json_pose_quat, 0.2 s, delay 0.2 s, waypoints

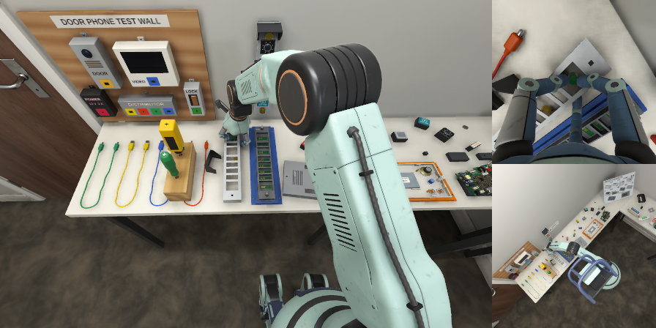R 560 247 25, 14 14 -98, 29 -95 -9, 26, tips 0 -17 143, 12 7 142, -24 21 145. Base. Camera 42 208 682, 52 -1 -85, -1 -100 0
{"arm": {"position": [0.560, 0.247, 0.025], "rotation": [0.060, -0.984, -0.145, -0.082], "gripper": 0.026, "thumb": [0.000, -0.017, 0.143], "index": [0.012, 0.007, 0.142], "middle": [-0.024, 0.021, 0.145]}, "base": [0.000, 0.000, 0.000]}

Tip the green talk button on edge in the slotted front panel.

{"arm": {"position": [0.562, 0.251, 0.026], "rotation": [0.063, -0.984, -0.143, -0.085], "gripper": 0.011, "thumb": [0.000, -0.016, 0.143], "index": [0.011, 0.006, 0.142], "middle": [-0.017, 0.009, 0.142]}}
